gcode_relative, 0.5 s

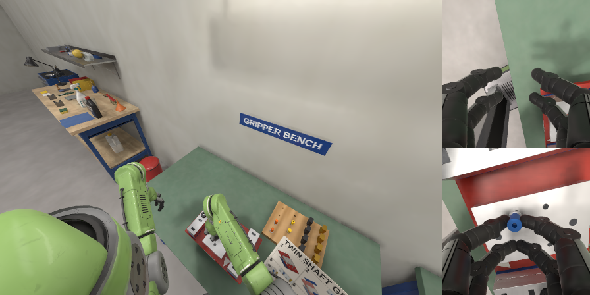R 369 142 136, 0 0 -100, 87 -50 0, 9, tips 19 -14 146, 18 11 146, -18 5 145, -18 -5 145. L 326 443 242, 0 0 -100, 87 -50 0, 35, tips 18 26 146, 18 -25 146, -18 -26 147, -18 26 147. Base. Camera 112 30 902, 72 25 -64, 33 -94 0

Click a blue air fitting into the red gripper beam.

T1 G91 G1 X2.0 Y-1.1 Z-7.0 A0.4 B0.2 C0.0 S0.0
T2 G91 G1 X0.0 Y0.4 Z-0.2 A0.0 B0.0 C0.0 S35.1
